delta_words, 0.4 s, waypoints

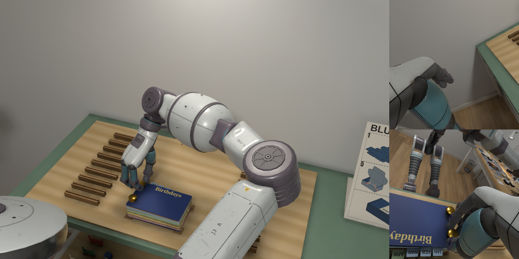R -157 899 920, 2 100 0, -69 1 -72, 14, tips 21 40 153, 34 75 154, 9 74 154. L -709 742 991, 0 100 0, -21 0 -98, 119, tips 21 13 152, 30 -130 154, 6 -130 154. Base. Camera 985, 0 61 80, 100 -1 0

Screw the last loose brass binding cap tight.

R down 2 near 1 cw 50 tipleft 1 close 13t504523492i498490497m499490496 L right 0 tipaway 0 B500500500
